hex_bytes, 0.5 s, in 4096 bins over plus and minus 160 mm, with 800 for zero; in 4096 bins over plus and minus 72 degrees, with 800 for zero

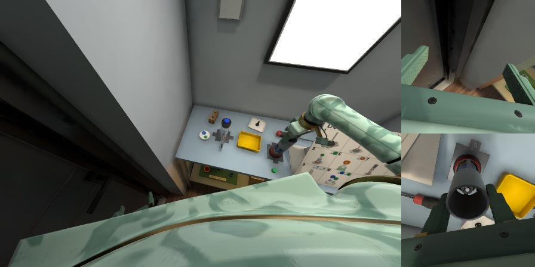R 401 527 305, -1 100 0, -95 -1 -32, 51. L -276 647 62, -36 61 70, 89 1 45, 110. Base. Camera 670, 0 84 54, 100 0 0

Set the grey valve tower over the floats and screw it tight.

8047F58097F8806DD39F2800800800800800800000800800800
